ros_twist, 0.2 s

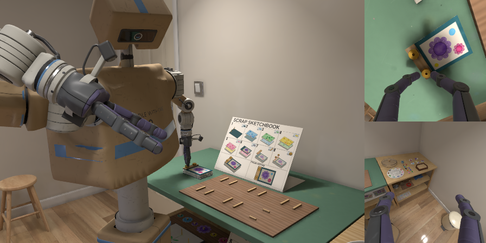R 317 -411 482, 80 28 -53, 40 -91 14, 126, tips 0 -74 146, 0 74 147. L -77 645 57, 0 0 -100, 56 -83 0, 21, tips 0 19 146, 0 -18 147. Base. Camera 531 -808 597, -39 90 -20, 92 39 -3

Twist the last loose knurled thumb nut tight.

right_twist: {linear: {x: 0.000, y: 0.000, z: 0.000}, angular: {x: 0.00, y: 0.00, z: 0.00}}
right_gripper: {position: 0.126}
right_thumb: {thumb_x: 0.000, thumb_y: 0.000, thumb_z: 0.000}
right_index: {index_x: 0.000, index_y: 0.000, index_z: 0.000}
left_twist: {linear: {x: 0.001, y: -0.007, z: -0.013}, angular: {x: 0.00, y: 0.00, z: 0.00}}
left_gripper: {position: 0.013}
left_thumb: {thumb_x: 0.000, thumb_y: -0.010, thumb_z: 0.000}
left_index: {index_x: 0.000, index_y: 0.009, index_z: 0.000}
cmd_vel: {linear: {x: 0.000, y: 0.000}, angular: {z: 0.00}}
